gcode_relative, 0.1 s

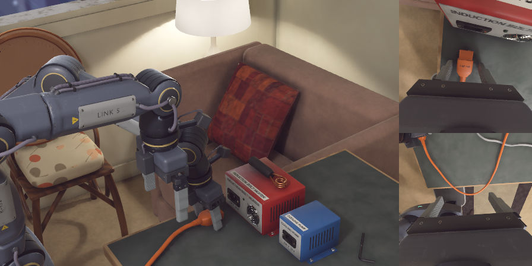R 352 -268 254, 0 0 -100, 0 -100 0, 110. L 549 -102 17, 18 1 -98, 8 -100 0, 62. Camera -96 -1135 958, 45 74 -50, 84 -54 -4

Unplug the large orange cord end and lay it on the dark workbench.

T2 G91 G1 X-0.1 Y-0.1 Z10.7
